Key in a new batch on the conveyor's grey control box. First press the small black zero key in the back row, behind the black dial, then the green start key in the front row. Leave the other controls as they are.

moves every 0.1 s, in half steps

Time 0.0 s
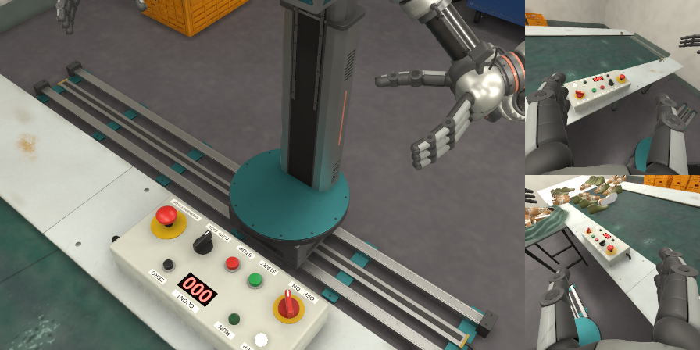C548 R419636481526544414404508474126t500425645i523574647m500574647r477574647e383670584 L550634401407533482477486596126t500576645i523426647m500426647r477426647e618676466

hold
Lt500492504i500504502m500504502r500504502
Lt500462511i500514506m500514506r500514506
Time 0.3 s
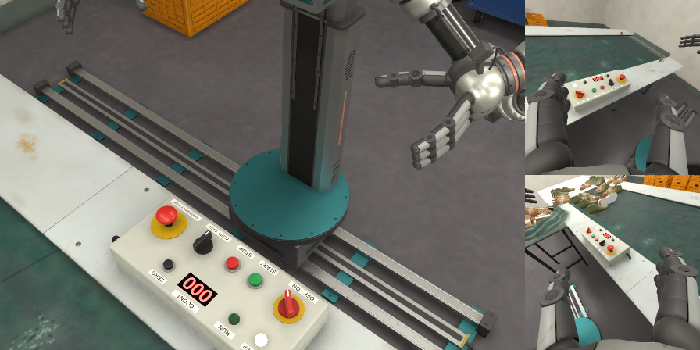C548 R419636481526544414404508474126t500425645i523574647m500574647r477574647e383670584 L550634401407533482477486596126t500575646i523427647m500427647r477427647e618676466

Lt500429507i500537510m500537510r500537510
Lt500405489i500557507m500557507r500557507
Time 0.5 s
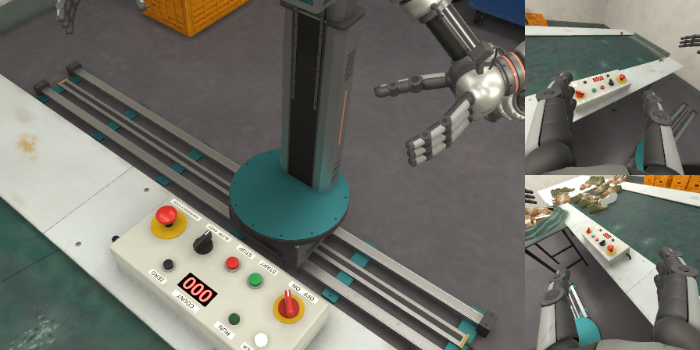C548 R419636481526544414404508474126t500425645i523574647m500574647r477574647e383670584 L550634401407533482477486596088t500546655i523440653m500440653r477440653e618676466

Lt500415476i500545504m500545504r500545504
Li500526500m500526500r500526500
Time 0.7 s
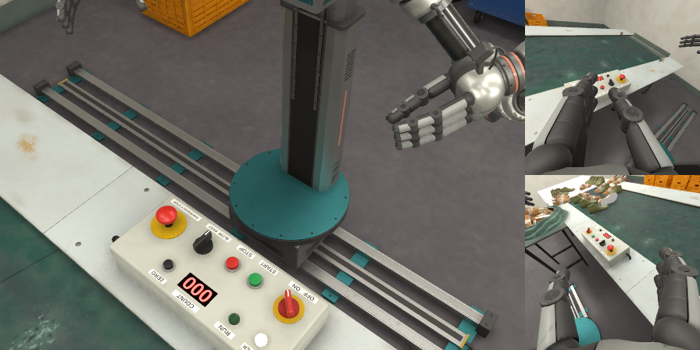C548 R419636481526544414404508474126t500425645i523574647m500574647r477574647e383670584 L550634401407533482477486596000t500490648i523475657m500475657r477475657e618676466

Lt500477487
Lt500490494i500508498m500518497r500508498
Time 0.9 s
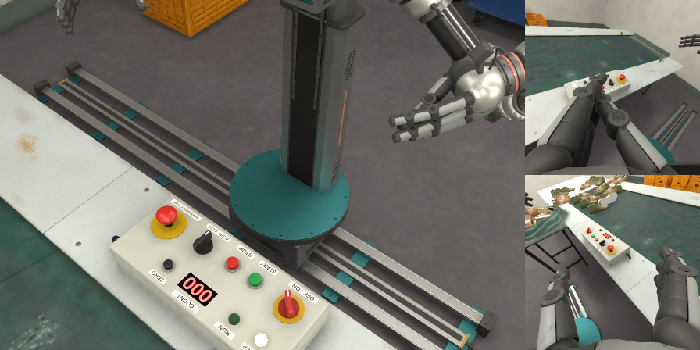C548 R419636481526544414404508474126t500425645i523574647m500574647r477574647e383670584 L550634401407533482477486596000t500480643i523483657m500469658r477483657e618676466

Lt500496496i500517488m500525490r500517488
Lt500509500i500509473m500524472r500509473
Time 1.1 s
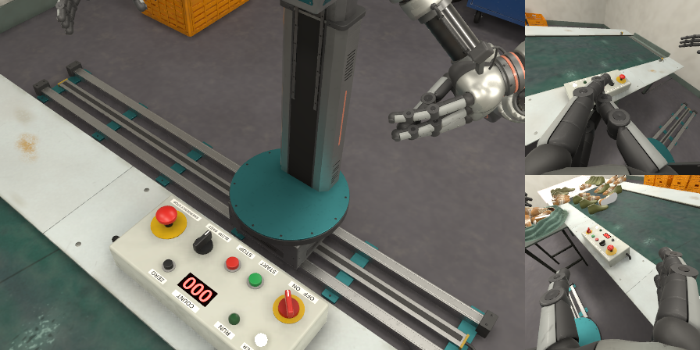C548 R419636481526544414404508474126t500425645i523574647m500574647r477574647e383670584 L550634401407533482477486596000t500481644i523492653m500472657r477492653e618676466

Lt500514499i500501459m500519458r500501459
Lt500519501i500489465m500514460r500489465
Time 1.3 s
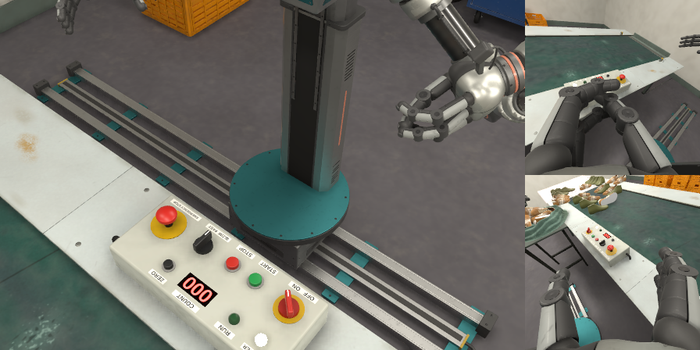C548 R419636481526544414404508474126t500425645i523574647m500574647r477574647e382670584 L550634401407533482477486596000t500482642i523501637m500473648r477501637e618676466

Lt500519504m500514469
Lt500509500
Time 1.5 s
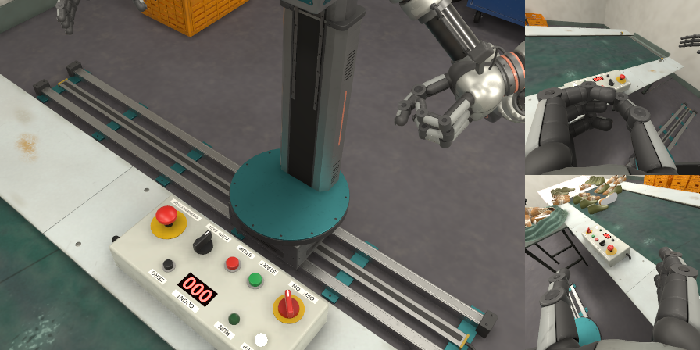C548 R419636481526544414404508474126t500425645i523574647m500574647r477574647e383670584 L550634401407533482477486596000t500497645i523492610m500487616r477492610e618676466

Lt500505499i500497498m500500496r500497498
Lm500501496
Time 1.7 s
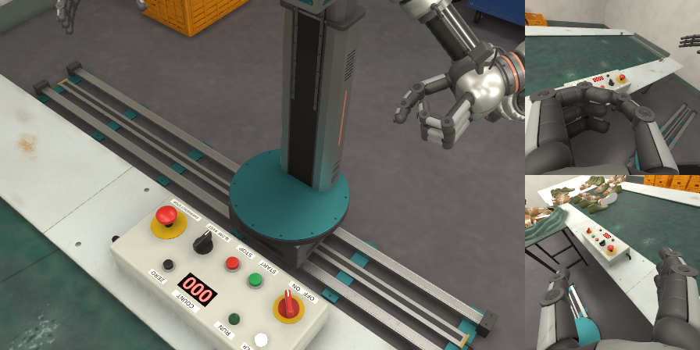C548 R419636481526544414404508474126t500425645i523574647m500574647r477574647e383670584 L550634401407533482477486596000t500499643i523490609m500486613r477490609e618676466

L488502499499500497500t500502502m500502496
L471506497498500492500
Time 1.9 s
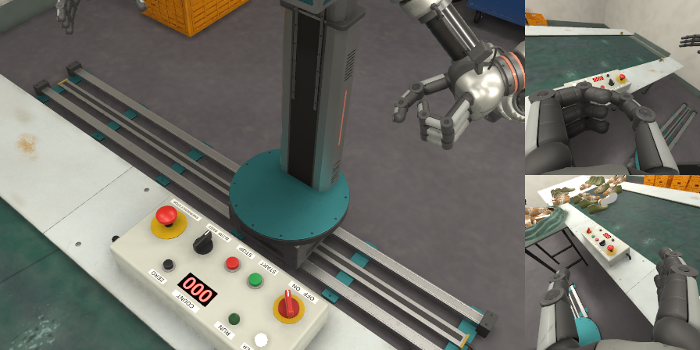C548 R419636481526544414404508474126t500425645i523574647m500574647r477574647e383670584 L549634401408534482477486596000t500501643i523489608m500487610r477489608e618675465

L448512494499498487500
L428518492499498484500
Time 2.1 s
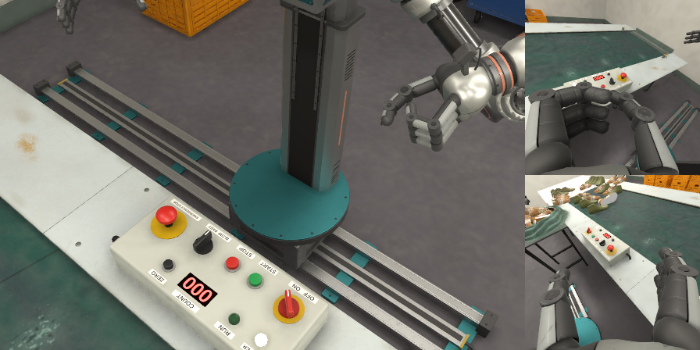C548 R419636481526544414404508474126t500425645i523574647m500574647r477574647e383670584 L544635400409538482475488596000t500501644i523489608m500488609r477489608e618674463

L415522493497498483500t500499501m500501499
L409528491498496482500
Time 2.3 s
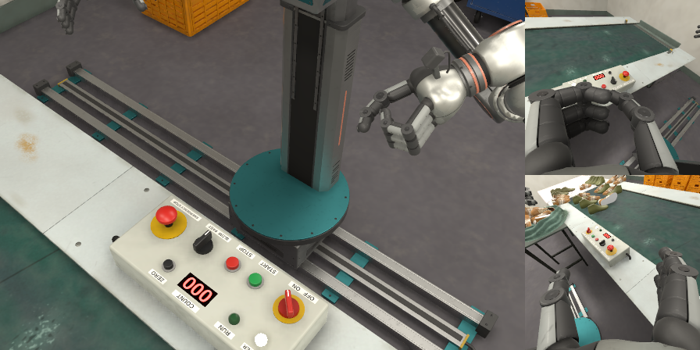C548 R419636481526544414404508474126t500425645i523574647m500574647r477574647e383670584 L534638399412544481474491596000t500501645i523489608m500488609r477489608e618671459

L406530492498496482500t500499500
L405532491496498481500
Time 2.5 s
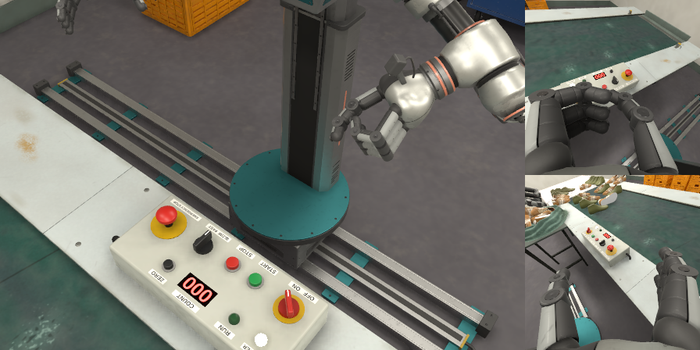C548 R419636481526544414404508474126t500425645i523574647m500574647r477574647e383670584 L524641398416550479472493596000t500500645i523489608m500489608r477489608e618666454

L406536489496498481500
L406538489498496482500
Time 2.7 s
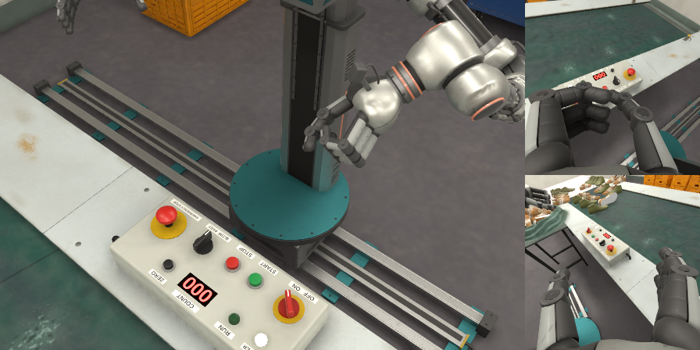C548 R419636481526544414404508474126t500425645i523574647m500574647r477574647e383670584 L514645397420556478472497596000t500500645i523489608m500489608r477489608e617659447

L407540490498496482500e468442430
L410542490496496481500e447466432
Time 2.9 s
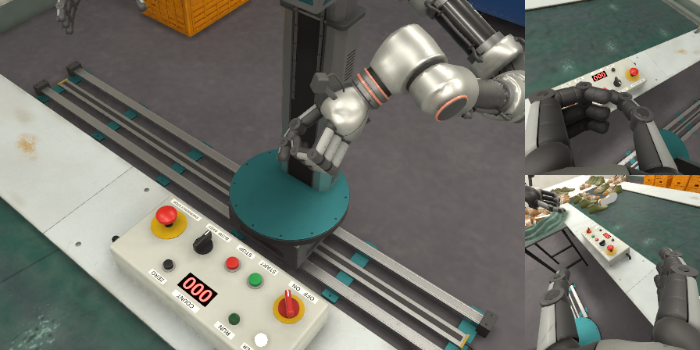C548 R419636481526544414404508474126t500425645i523574647m500574647r477574647e382670584 L503650396425562477470499595000t500500645i523489608m500489608r477489608e614653439

L414546487498496482500e420502440
L414548487498498482500
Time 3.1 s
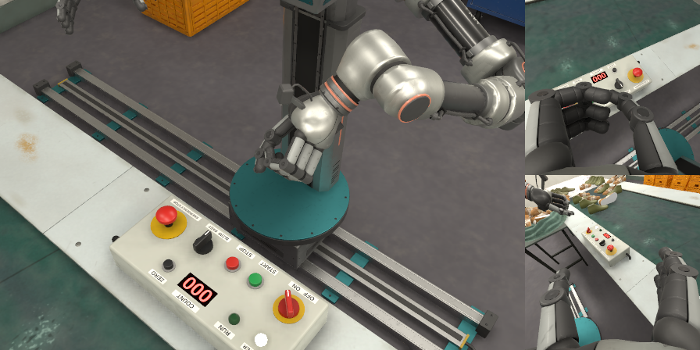C548 R419636481526544414404508474126t500425645i523574647m500574647r477574647e382670584 L494655395430567475469502595000t500500645i523489608m500489608r477489608e606653433

L411550488496498481500
L413552489496498481500
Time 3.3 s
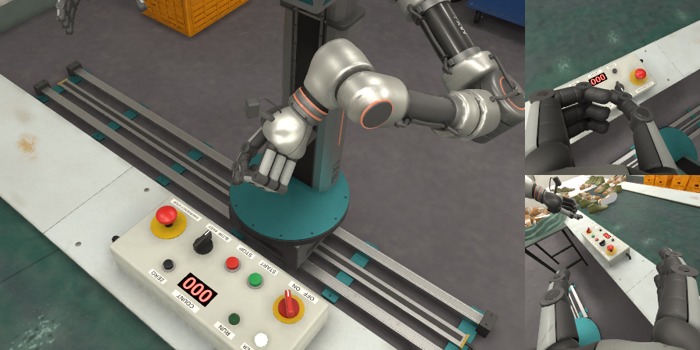C548 R419636481526544414404508474126t500425645i523574647m500574647r477574647e382670584 L485661393435571474469506595000t500500645i523489608m500489608r477489608e595656428

L417558490497496479500
L423562489497496479500
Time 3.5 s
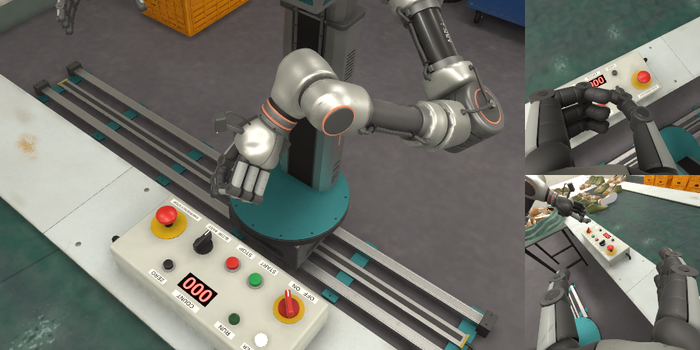C548 R419636481526544414404508474126t500425645i523574647m500574647r477574647e382670584 L476667392441576473468509594000t500500645i523489608m500489608r477489608e583658425

L426566488496498481500
L431572487496498481500
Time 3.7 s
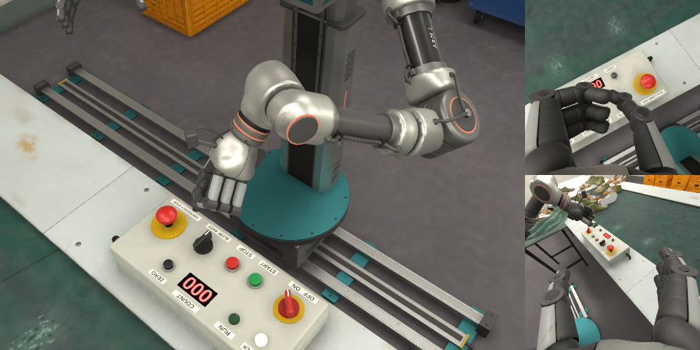C548 R419636481526544414404508474126t500425645i523574647m500574647r477574647e382670584 L468675390447580472468512594000t500500645i523489608m500489608r477489608e573660423

L441574487498496482500
L452570489498496482500e433520505
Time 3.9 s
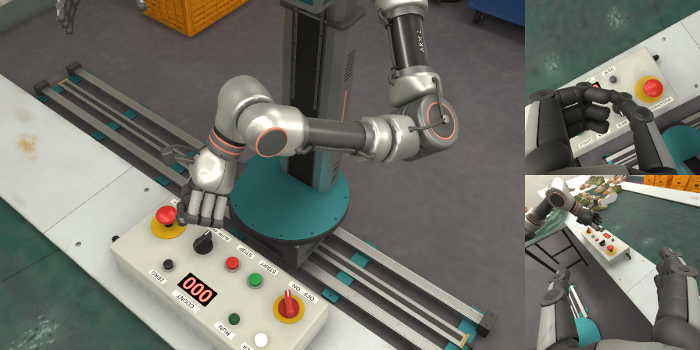C548 R419636481526544414404508474126t500425645i523574647m500574647r477574647e382670584 L461683389453583471468515594000t500500645i523489608m500489608r477489608e565662423

L463562490497498483500
L475554490497498486500
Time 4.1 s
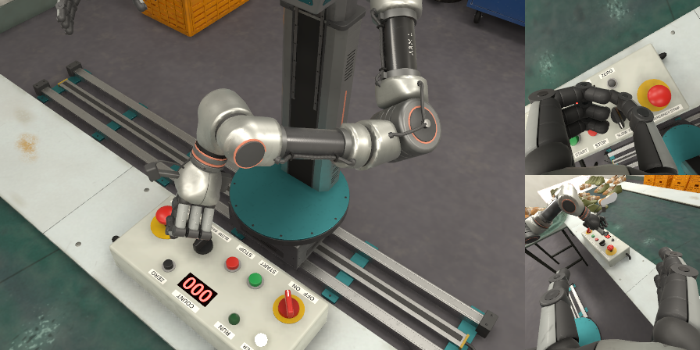C548 R419636481526544414404508474126t500425645i523574647m500574647r477574647e382670584 L457690388459586469469518593000t500500645i523489608m500489608r477489608e559664424

L486540493498498492500
L492528497
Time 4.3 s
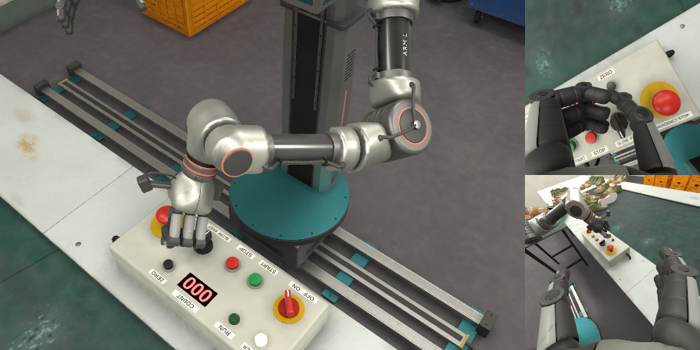C548 R419636481526544414404508474126t500425645i523574647m500574647r477574647e382670584 L455695387463587469469520593000t500500645i523489608m500489608r477489608e556664424

L497516498498500499500
hold
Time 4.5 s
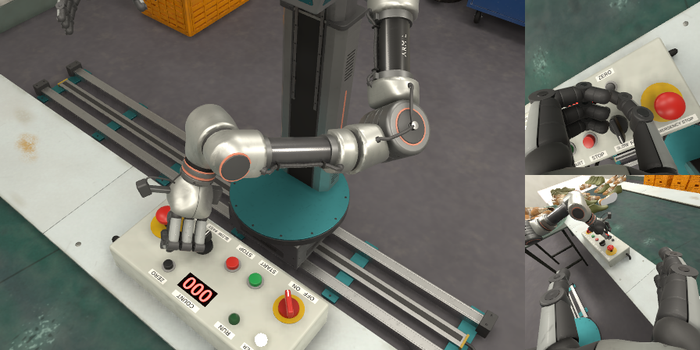C548 R419636481526544414404508474126t500425645i523574647m500574647r477574647e382670584 L455697386463587468469521593000t500500645i523489608m500489608r477489608e555665424

L500500500
hold
hold
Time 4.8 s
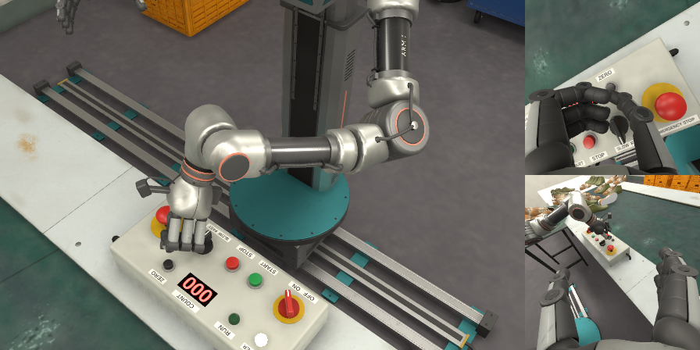C548 R419636481526544414404508474126t500425645i523574647m500574647r477574647e382670584 L455697387463587468469521593000t500500645i523489608m500489608r477489608e555665424

L496508495
L489520485
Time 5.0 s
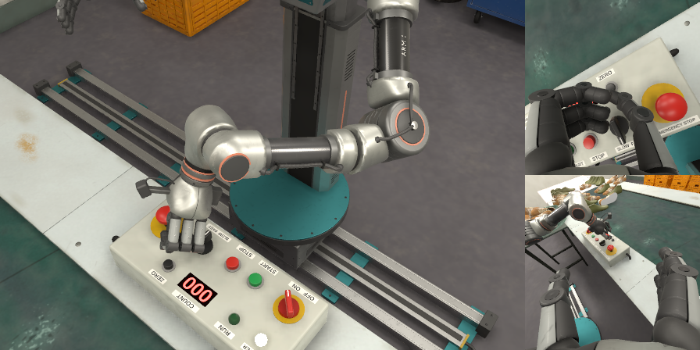C548 R419636481526544414404508474126t500425645i523574647m500574647r477574647e383670584 L454697386463587468469521593000t500500645i523489608m500489608r477489608e555665424

L486524485503500499500
L493522493
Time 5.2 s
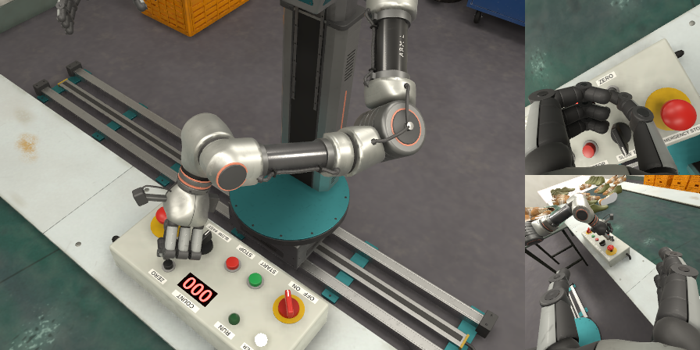C548 R419636481526544414404508474126t500425645i523574647m500574647r477574647e383670584 L453700384463588469469520593000t500500645i523489608m500489608r477489608e553665425

L499520497
L500518500
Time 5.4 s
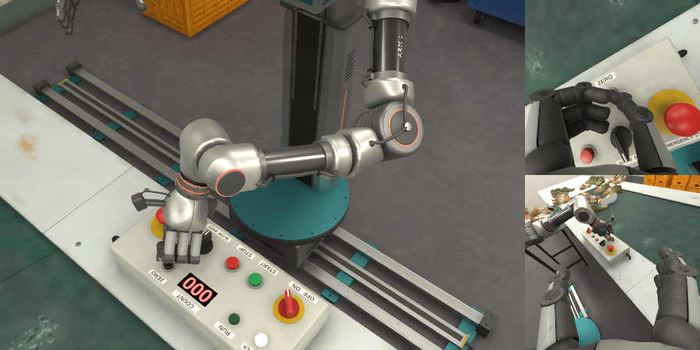C548 R419636481526544414404508474126t500425645i523574647m500574647r477574647e382670584 L452702384463588469469520593000t500500645i523489608m500489608r477489608e553666425

L500514500
Lt500501501
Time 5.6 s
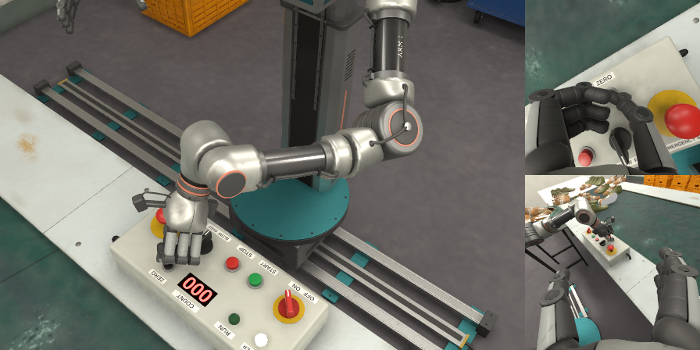C548 R420636481526544414404508474126t500425645i523574647m500574647r477574647e382670584 L452703384463588469469520593000t500499644i523489608m500489608r477489608e553666425

L504496498500494500500
L509474497502484501500t500503502
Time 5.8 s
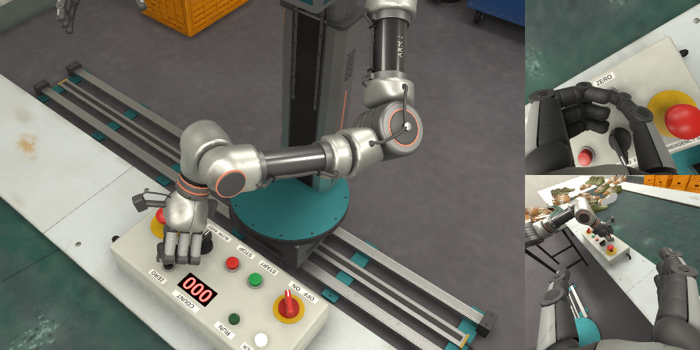C548 R419636481526544414404508474126t500425645i523574647m500574647r477574647e383670584 L452703384463588469468520593000t500498644i523489608m500489608r477489608e553666425

L526454494503476502500e509492494
L547442491505470503500t500501501e524490492
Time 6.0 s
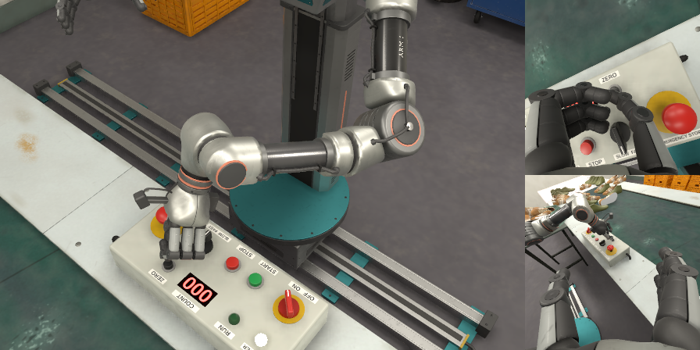C548 R419636480527544414404508474126t500425645i523574647m500574647r477574647e383670584 L455698383465588466459518589000t500500645i523489608m500489608r477489608e554665424

L570450490507468505500e545490494
L586466484505466506500
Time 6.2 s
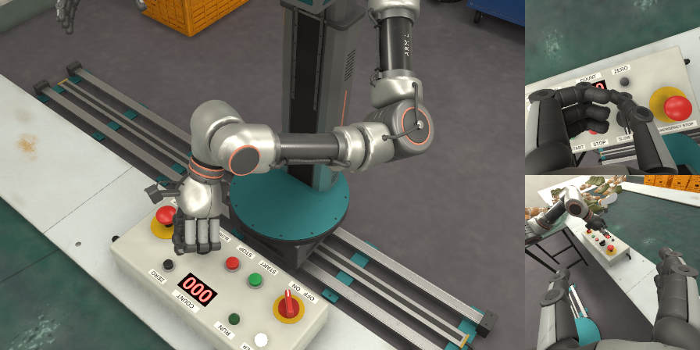C548 R419636481527544414404508474126t500425645i523574647m500574647r477574647e383670584 L463692382468588464448516584000t500500646i523489608m500489608r477489608e559664424

L598484480505464506500t500499499
L601500479507462505500
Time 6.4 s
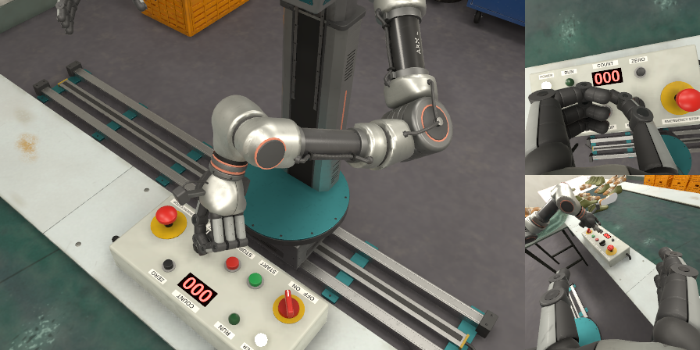C548 R419636481527544414404508474126t500425645i523574647m500574647r477574647e383670584 L473690380471588461437512576000t500500646i523489608m500489608r477489608e567663424

L593514481505466503500
L578524485505470503500e556506517
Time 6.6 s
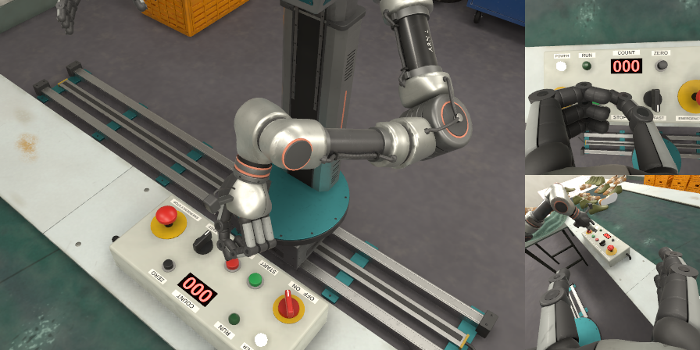C548 R419636481527544414404508474126t500425645i523574647m500574647r477574647e383670584 L484691378475588460427510567000t500499645i523489608m500489608r477489608e575663425

L556530489504476501500
L531530494503486499500
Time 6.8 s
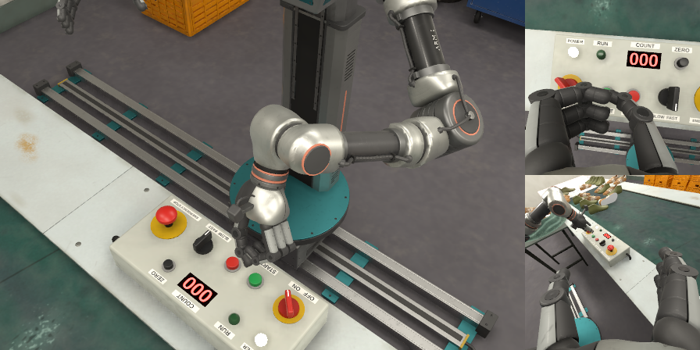C548 R419636481527544414404508474126t500425645i523574647m500574647r477574647e383670584 L490693377477588459421508561000t500499645i523489608m500489608r477489608e580664427

L512520496
L504508498
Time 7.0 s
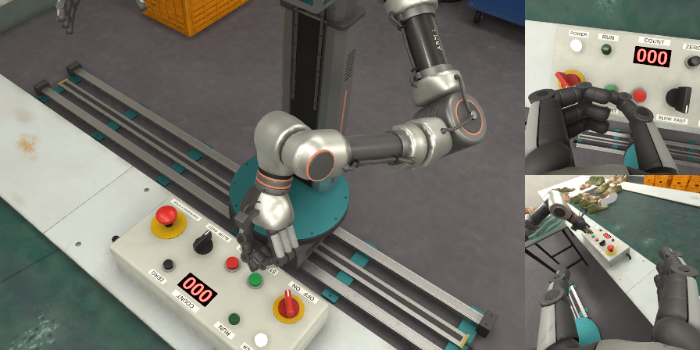C548 R419636481527544414404508474126t500425645i523574647m500574647r477574647e383670584 L492697376479589459419508558000t500499645i523489608m500489608r477489608e581665428

hold
hold
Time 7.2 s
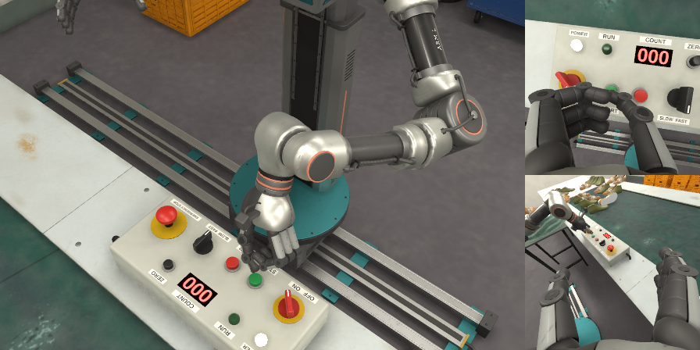C548 R419636481526544414404508474126t500425645i523574647m500574647r477574647e383670584 L492697376479589459419508558000t500499645i523489608m500489608r477489608e581664428

L499510497
L498522496
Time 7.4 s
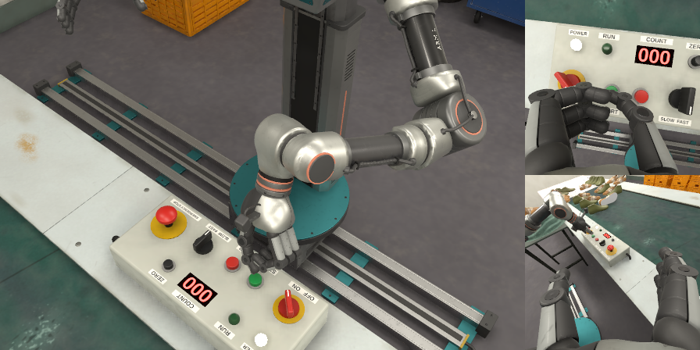C548 R419636481526544414404508474126t500425645i523574647m500574647r477574647e383670584 L492699376479589459419508558000t500499645i523489608m500489608r477489608e581665428

L498524496
L498520496497498501500
